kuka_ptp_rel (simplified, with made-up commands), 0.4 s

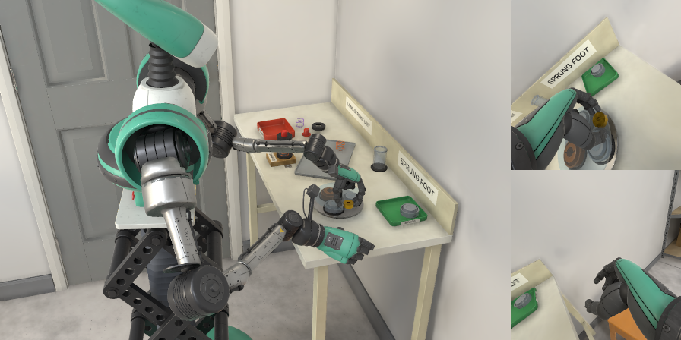R joints 15 48 -50 119 -22 -57 138, 487 -131 109, 60 54 -60, 70 -71 5, 21, tips 15 22 124, 15 72 125, 6 43 74, -10 40 66, -21 39 60. L joints 21 23 -33 100 4 -76 46, 514 146 50, 0 -2 -100, -98 -17 1, 37, tips 15 -21 124, 24 -73 125, 6 -73 125, -10 -40 66, -22 -39 59. Torso joints 329. Base. Camera 165 -1260 1020, 4 86 -51, 100 -7 -3

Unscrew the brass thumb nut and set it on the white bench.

R: GRIP(21.7)
L: PTP_REL {A1 -0.01, A2 -0.36, A3 -0.11, A4 -0.05, A5 -0.56, A6 -0.34, A7 0.52}
L: GRIP(9.9)
L: SET_thumb({thumb_x 1.8, thumb_y -19.5, thumb_z -4.7})
L: SET_index({index_x -0.7, index_y 8.8, index_z -1.6})
L: SET_middle({middle_x 0.0, middle_y 7.7, middle_z -2.8})
L: SET_ring({ring_x 0.1, ring_y -0.3, ring_z -3.4})
L: SET_little({little_x 0.8, little_y 0.0, little_z -1.9})
